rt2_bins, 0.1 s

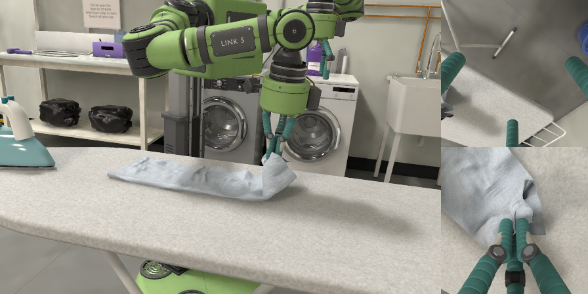R 479 -347 952, -9 4 -99, -30 95 6, 5. L 406 -76 1072, 0 0 -100, 0 100 0, 102. Camera 809 -921 1177, -60 74 -31, 77 64 4

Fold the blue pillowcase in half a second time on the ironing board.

0 128 128 128 128 128 128 255 128 128 128 128 128 128 0
